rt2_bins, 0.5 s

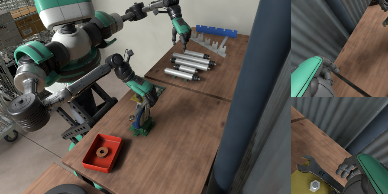R 482 -46 188, -1 10 -99, 99 17 0, 36, tips 15 21 124, 21 72 126, 4 72 125, -13 73 122, -28 75 109. L 467 322 267, -1 0 -100, -86 50 1, 48, tips 15 -4 123, 15 -90 124, 6 -44 74, -10 -40 66, -22 -39 59. Base. Camera 852 -610 772, -42 64 -64, 86 51 -6

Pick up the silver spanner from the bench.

0 127 106 127 128 128 128 173 128 128 128 128 128 128 128 128 128 128 128 128 128 128 128 128 128 128 128 128 128 130 128 128 128 128 128 128 128 128 128 128 128 128 128 128 128 128 128 128
